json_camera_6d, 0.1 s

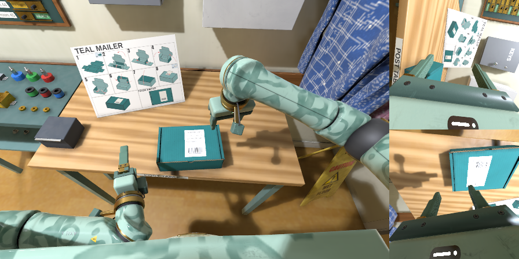R 94 -20 563, -2 43 90, -97 19 -12, 66. L -197 97 538, -28 -61 74, -1 -77 -64, 93. Base. Camera 1456, 0 -58 -82
{"right": {"position": [0.094, -0.020, 0.563], "rotation": [0.223, 0.881, -0.417, -0.974, 0.191, -0.119], "gripper": 0.066}, "left": {"position": [-0.197, 0.097, 0.538], "rotation": [-0.959, 0.192, -0.209, -0.013, -0.766, -0.643], "gripper": 0.093}, "base": [0.000, 0.000, 0.000]}

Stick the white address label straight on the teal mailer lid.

{"right": {"position": [0.095, -0.019, 0.563], "rotation": [0.223, 0.881, -0.416, -0.975, 0.190, -0.119], "gripper": 0.066}, "left": {"position": [-0.209, 0.094, 0.533], "rotation": [-0.957, 0.194, -0.213, -0.011, -0.764, -0.645], "gripper": 0.093}, "base": [0.000, 0.000, 0.000]}
